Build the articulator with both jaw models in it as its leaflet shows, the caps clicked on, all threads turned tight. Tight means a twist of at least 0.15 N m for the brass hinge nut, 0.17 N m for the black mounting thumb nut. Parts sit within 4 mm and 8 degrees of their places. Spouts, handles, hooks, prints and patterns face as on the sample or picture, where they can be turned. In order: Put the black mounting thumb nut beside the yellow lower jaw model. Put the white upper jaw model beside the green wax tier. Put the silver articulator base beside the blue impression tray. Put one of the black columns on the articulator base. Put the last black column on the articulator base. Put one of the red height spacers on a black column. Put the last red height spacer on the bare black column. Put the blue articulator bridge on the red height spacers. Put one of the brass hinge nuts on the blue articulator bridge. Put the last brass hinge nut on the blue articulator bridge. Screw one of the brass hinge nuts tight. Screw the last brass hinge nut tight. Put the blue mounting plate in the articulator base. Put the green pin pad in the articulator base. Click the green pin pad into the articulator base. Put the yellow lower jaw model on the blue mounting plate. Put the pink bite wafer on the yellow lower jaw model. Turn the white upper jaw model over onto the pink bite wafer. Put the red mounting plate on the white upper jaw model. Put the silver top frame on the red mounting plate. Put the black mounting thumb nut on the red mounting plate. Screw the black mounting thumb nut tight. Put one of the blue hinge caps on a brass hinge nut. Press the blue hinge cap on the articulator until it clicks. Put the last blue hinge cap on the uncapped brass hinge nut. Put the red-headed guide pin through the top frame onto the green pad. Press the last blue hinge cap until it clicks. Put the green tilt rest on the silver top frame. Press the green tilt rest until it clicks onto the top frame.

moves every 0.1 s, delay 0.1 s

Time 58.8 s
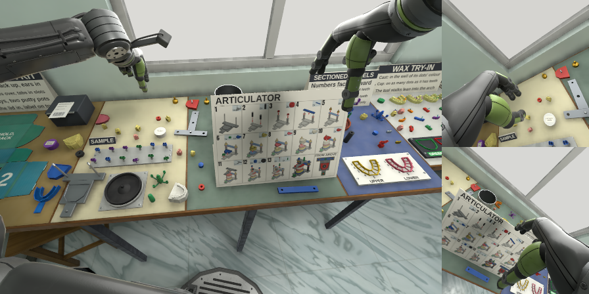C551 R552547330500600500489500599096t515488623i524605624m506606625r490540566l479539560e615513263 L442579379496599512527513405027t515474625i523432626m506432625r490460566l478461560e390531297

B524438500
B525436500
B525434500
B525433499
B526432499
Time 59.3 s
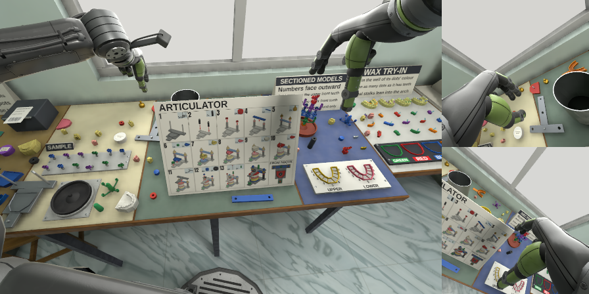C551 R552547330500600500489500599096t515488623i524605624m506606625r490540566l479539560e614513263 L442579379496599512527513405027t515474625i523432626m506432625r490460566l478461560e389531296

B527432500
B527431500
B527430500
B527429499
B527429499
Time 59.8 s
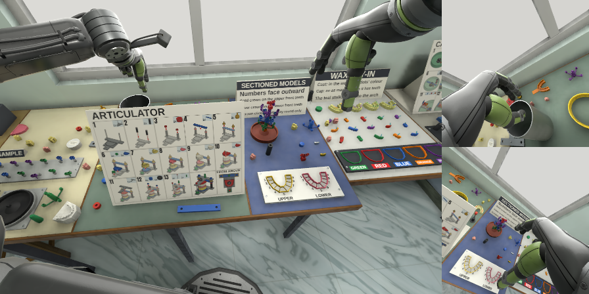C551 R552547330500600500489500599096t515488623i524605624m506606625r490540566l479539560e614513263 L442579379496599512527513405027t515474625i523432626m506432625r490460566l478461560e389531296

B527430500
B527430500
B527430500
B526431500
B526433500
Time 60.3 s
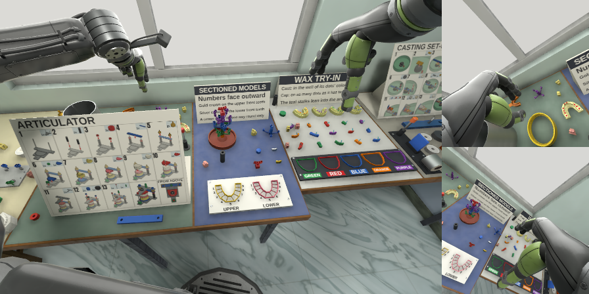C551 R552547330500600500489500599096t515488623i524605624m506606625r490540566l479539560e614513263 L442579379496599512527513405027t515474625i523432626m506432625r490460566l478461560e389531297

B526434499
B525434499
B525435500
B524437500
B523439500
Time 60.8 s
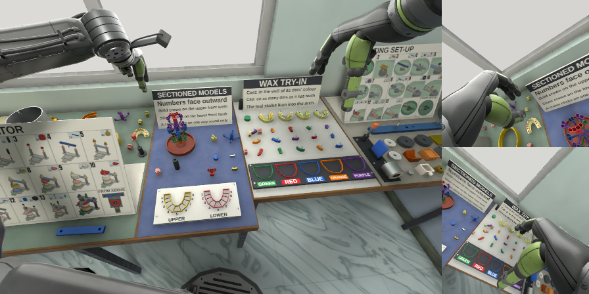C551 R552547330500600500489500599096t515488623i524605624m506606625r490540566l479539560e617513264 L442578379496599512527513405027t515474625i523432626m506432625r490460566l478461560e392531297

B523441499
B522443500
B521445500
B521447500
B520449499
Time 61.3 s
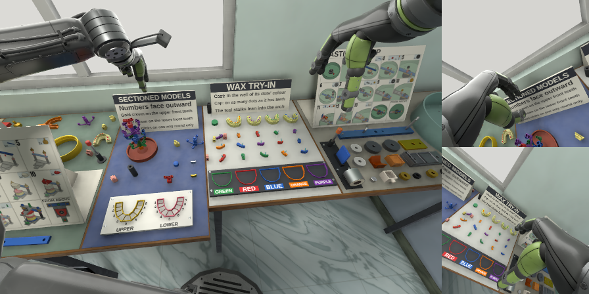C551 R552547330500600500489500599096t515488623i524605624m506606625r490540566l479539560e618513264 L442578379496599512527513405027t515474625i523432626m506432625r490460566l478461560e392531297

B518452500
B517455500
B516458500
B515461500
B514463500
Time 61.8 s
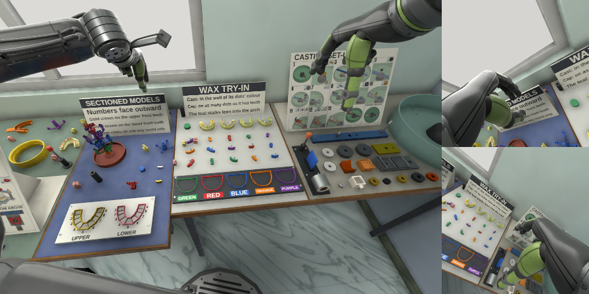C551 R552547330500600500489500599096t515488623i524605624m506606625r490540566l479539560e615513263 L442578379495599512527513405027t515474625i523432626m506432625r490460566l478461560e390531297

B513467499
B512470499
B510473500
B509477501
B508481500
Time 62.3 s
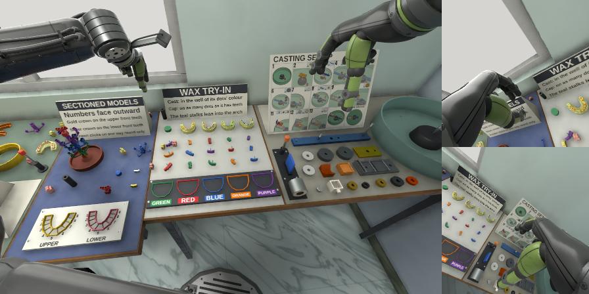C551 R552547330500600500489500599096t515488623i524605624m506606625r490540566l479539560e616513263 L441579379495599512527513405027t515474625i523432626m506432625r490460566l478461560e391531297

B506484500
B505487500
B504490500
B502494500
hold
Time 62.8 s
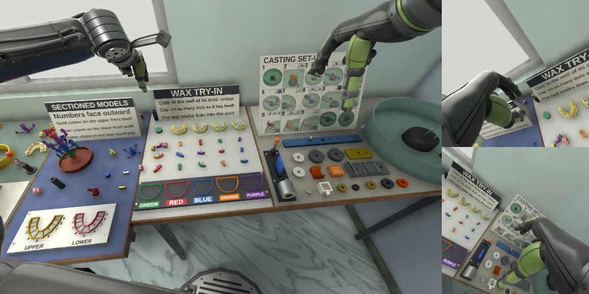C551 R552547330500600500489500599096t515488623i524605624m506606625r490540566l479539560e617513264 L442578379496599512527513405027t515474625i523432626m506432625r490460566l478461560e392531297

hold
L498499498
hold
hold
hold
